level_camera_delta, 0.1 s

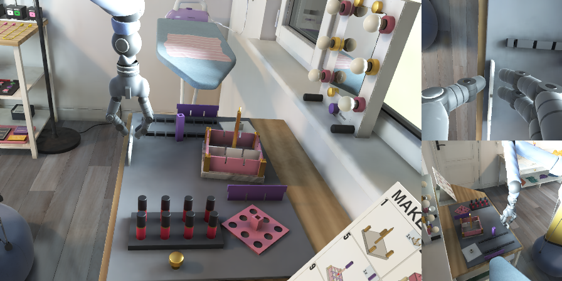R -185 517 923, 4 100 0, 99 -4 13, 18, tips 0 -21 176, 15 19 178, -15 19 178. Base. Camera 1337, 5 50 87, 99 -11 0

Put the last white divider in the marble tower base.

R500500501500500500492t500504500i500496500m500495500 B500500500
